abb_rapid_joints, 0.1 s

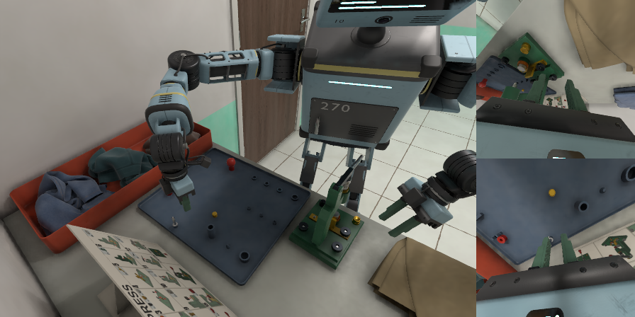R joints 128 57 -115 84 -81 76 -119, 546 -416 113, -1 2 -100, 60 80 1, 22. L joints 106 57 -91 125 77 -51 4, 454 131 124, 23 -52 -82, 91 41 0, 40. Torso joints 411. Base. Camera 961 -68 701, -71 -29 -64, -34 94 -5
T_ROB_R: MoveAbsJ [128.0,57.1,-115.2,84.2,-80.9,75.7,-118.6], vmax, fine, tool0;
T_ROB_R: g_MoveTo 21.5;
T_ROB_L: MoveAbsJ [105.6,56.5,-90.9,124.8,77.5,-50.6,3.9], vmax, fine, tool0;
T_ROB_L: g_MoveTo 39.7;
Set_torso [411.4];
Set_base [0.0,0.0,0.0];

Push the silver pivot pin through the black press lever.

T_ROB_R: MoveAbsJ [126.5,56.2,-118.1,77.1,-79.1,72.3,-123.9], vmax, fine, tool0;
T_ROB_L: MoveAbsJ [105.8,56.6,-90.8,124.9,77.7,-50.8,3.9], vmax, fine, tool0;
Set_torso [410.1];
Set_base [-0.1,0.0,0.0];
